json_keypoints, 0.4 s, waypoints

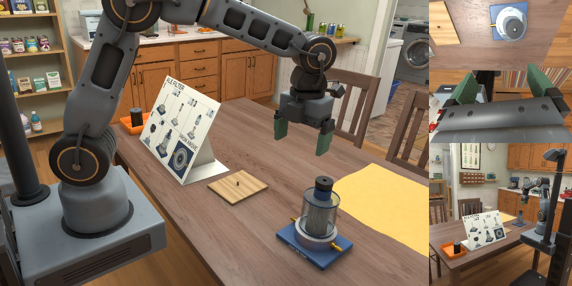R 463 -218 1053, 1 0 -100, 18 -98 0, 94. Base. Camera -44 -634 1358, 50 74 -45, 83 -56 0
{"arm": {"points": [461.9, -218.1, 1173.3, 452.4, -162.1, 1053.2, 473.1, -274.0, 1053.4]}, "base": [0.0, 0.0, 0.000]}

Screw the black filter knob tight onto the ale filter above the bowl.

{"done": true}
